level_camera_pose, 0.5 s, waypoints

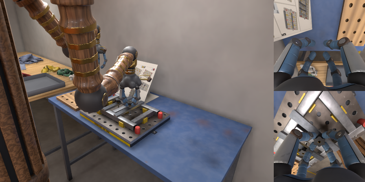R -36 481 952, 0 100 0, -69 0 -72, 33, tips 0 -26 178, 26 -1 178, 0 26 178, -26 0 179. L -308 397 1414, 0 100 0, 5 0 -100, 42, tips 0 31 179, 31 0 179, 0 -30 179, -31 0 179. Base. Camera 1454, 0 39 92, 100 -1 0
R491620488500600500431500428033t500500500i500500500m500500500r500500500 L423599604500600500505500400042t500500500i500500500m500500500r500500500 B500500500

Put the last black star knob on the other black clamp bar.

R491621488499600500429500430018t500510495i483500492m500485492r518500491 L423599603500600500505500400042
